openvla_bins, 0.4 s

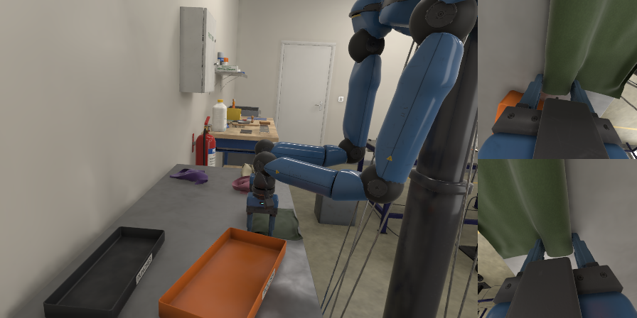R 83 181 1161, -5 97 25, -100 -7 7, 57. L 67 231 956, -6 97 25, 100 8 -6, 57. Base. Camera 469, 5 -97 -24

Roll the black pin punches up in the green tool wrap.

128 128 128 128 128 128 127 128 128 128 128 128 128 128 128 128 128
